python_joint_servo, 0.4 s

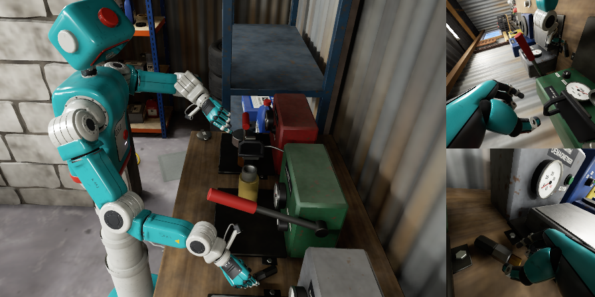R joints 26 20 6 65 6 -40 65, 456 -302 26, 54 30 -79, 49 -87 0, 17, tips 10 12 82, 10 49 83, 4 29 49, -7 26 44, -14 26 39. L joints 76 26 -62 117 39 -64 -11, 389 -40 283, 78 -3 -62, -11 98 -18, 21, tips 10 -9 83, 10 -52 82, 4 -28 49, -7 -27 43, -14 -26 39. Torso joints 439. Camera 399 -758 720, -3 82 -57, 100 4 1
right.servo_j([0.454, 0.341, 0.103, 1.135, 0.103, -0.702, 1.128])
right.gripper.move(0.017)
right.move_thumb(0.010, 0.012, 0.082)
right.move_index(0.010, 0.049, 0.083)
right.move_middle(0.004, 0.029, 0.049)
right.move_ring(-0.007, 0.026, 0.044)
right.move_little(-0.014, 0.026, 0.039)
left.servo_j([1.326, 0.457, -1.088, 2.044, 0.675, -1.117, -0.190])
left.gripper.move(0.021)
left.move_thumb(0.010, -0.009, 0.083)
left.move_index(0.010, -0.052, 0.082)
left.move_middle(0.004, -0.028, 0.049)
left.move_ring(-0.007, -0.027, 0.043)
left.move_little(-0.014, -0.026, 0.039)
torso.move(0.439)

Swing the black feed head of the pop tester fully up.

right.servo_j([0.456, 0.341, 0.103, 1.132, 0.103, -0.701, 1.128])
right.move_index(0.010, 0.050, 0.083)
right.move_little(-0.014, 0.025, 0.039)
left.servo_j([1.299, 0.447, -1.106, 1.980, 0.653, -1.054, -0.223])
left.gripper.move(0.015)
left.move_thumb(0.010, -0.015, 0.081)
left.move_index(0.010, -0.047, 0.082)
left.move_ring(-0.007, -0.026, 0.044)
left.move_little(-0.014, -0.025, 0.039)
